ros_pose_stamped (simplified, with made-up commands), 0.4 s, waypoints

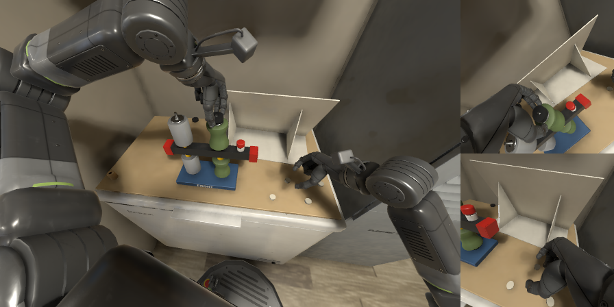R 420 -40 959, -13 49 -87, 97 26 0, 32, tips 16 15 124, 15 79 125, 6 43 74, -10 40 66, -22 39 59. L 386 204 1137, 0 -1 -100, -99 -12 0, 39, tips 15 -20 124, 23 -73 126, 6 -73 126, -10 -41 66, -21 -39 60. Base. Head 23 44. Camera 97 34 1357, 62 29 -73, 40 -92 -2
right_pose: {position: {x: 0.4201, y: -0.0402, z: 0.9588}, orientation: {x: -0.588, y: -0.766, z: -0.160, w: 0.205}}
right_gripper: {position: 0.0315}
right_thumb: {thumb_x: 0.0156, thumb_y: 0.0148, thumb_z: 0.1242}
right_index: {index_x: 0.0147, index_y: 0.0791, index_z: 0.1249}
right_middle: {middle_x: 0.0064, middle_y: 0.0435, middle_z: 0.0738}
right_ring: {ring_x: -0.0097, ring_y: 0.0399, ring_z: 0.0660}
right_little: {little_x: -0.0217, little_y: 0.0394, little_z: 0.0595}
left_pose: {position: {x: 0.3860, y: 0.2041, z: 1.1373}, orientation: {x: 0.750, y: -0.662, z: 0.000, w: 0.003}}
left_gripper: {position: 0.0387}
left_thumb: {thumb_x: 0.0151, thumb_y: -0.0198, thumb_z: 0.1244}
left_index: {index_x: 0.0235, index_y: -0.0735, index_z: 0.1258}
left_middle: {middle_x: 0.0062, middle_y: -0.0734, middle_z: 0.1259}
left_ring: {ring_x: -0.0097, ring_y: -0.0407, ring_z: 0.0656}
left_little: {little_x: -0.0214, little_y: -0.0388, little_z: 0.0595}
base: {forward: 0.0000, left: 0.0000, turn_left: 0.000}
head: {pan: 0.409, tilt: 0.769}

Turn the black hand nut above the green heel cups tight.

right_pose: {position: {x: 0.4206, y: -0.0404, z: 0.9585}, orientation: {x: -0.588, y: -0.766, z: -0.160, w: 0.205}}
right_gripper: {position: 0.0317}
right_thumb: {thumb_x: 0.0161, thumb_y: 0.0146, thumb_z: 0.1247}
right_index: {index_x: 0.0147, index_y: 0.0792, index_z: 0.1249}
right_middle: {middle_x: 0.0064, middle_y: 0.0435, middle_z: 0.0739}
right_little: {little_x: -0.0216, little_y: 0.0394, little_z: 0.0596}
left_pose: {position: {x: 0.3867, y: 0.2036, z: 1.1371}, orientation: {x: 0.730, y: -0.683, z: 0.000, w: 0.004}}
left_gripper: {position: 0.0273}
left_thumb: {thumb_x: 0.0151, thumb_y: -0.0258, thumb_z: 0.1244}
left_index: {index_x: 0.0235, index_y: -0.0652, index_z: 0.1248}
left_middle: {middle_x: 0.0062, middle_y: -0.0704, middle_z: 0.1250}
left_ring: {ring_x: -0.0098, ring_y: -0.0407, ring_z: 0.0654}
left_little: {little_x: -0.0211, little_y: -0.0390, little_z: 0.0588}
base: {forward: -0.0001, left: 0.0000, turn_left: 0.000}
